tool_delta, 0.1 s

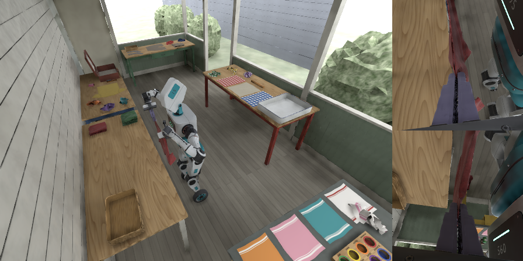R -462 1091 1503, 30 74 -60, 90 -1 44, 3. L -335 1090 1250, -30 74 60, 89 0 45, 3. Base. Camera 1506, -3 64 77, 100 5 0

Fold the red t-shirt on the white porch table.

R525500528500504500502 L476500528500495500497 B500500500
